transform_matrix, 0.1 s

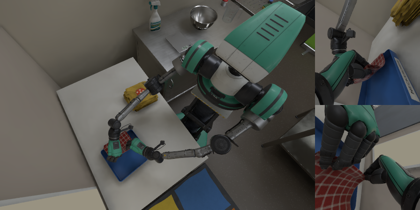R 697 -213 940, 51 -1 -86, 37 90 21, 0, tips 8 40 125, 18 49 125, 3 53 128, -13 47 121, -27 49 109. L 577 -200 920, 36 -45 -82, 7 89 -45, 0, tips 14 -41 125, 19 -54 127, 3 -51 127, -13 -47 122, -28 -49 109. Base. Camera 639 19 1916, -35 -26 -90, -68 74 5
right matrix: -0.779 0.372 0.505 0.697 0.425 0.905 -0.012 -0.213 -0.461 0.206 -0.863 0.940; gripper: 0.000; thumb: 0.008 0.040 0.125; index: 0.018 0.049 0.125; middle: 0.003 0.053 0.128; ring: -0.013 0.047 0.121; little: -0.027 0.049 0.109
left matrix: -0.931 0.075 0.356 0.577 -0.100 0.889 -0.447 -0.200 -0.350 -0.452 -0.820 0.920; gripper: 0.000; thumb: 0.014 -0.041 0.125; index: 0.019 -0.054 0.127; middle: 0.003 -0.051 0.127; ring: -0.013 -0.047 0.122; little: -0.028 -0.049 0.109
base: 0.000 0.000 0.000

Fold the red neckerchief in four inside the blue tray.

right matrix: -0.779 0.372 0.505 0.697 0.425 0.905 -0.012 -0.213 -0.462 0.206 -0.863 0.939; thumb: 0.018 0.067 0.114; index: 0.019 0.036 0.119; middle: 0.005 0.042 0.122; ring: -0.013 0.046 0.121
left matrix: -0.931 0.075 0.356 0.577 -0.100 0.889 -0.447 -0.200 -0.350 -0.452 -0.821 0.920; thumb: 0.017 -0.068 0.114; index: 0.019 -0.038 0.120; middle: 0.005 -0.041 0.122; little: -0.027 -0.049 0.109
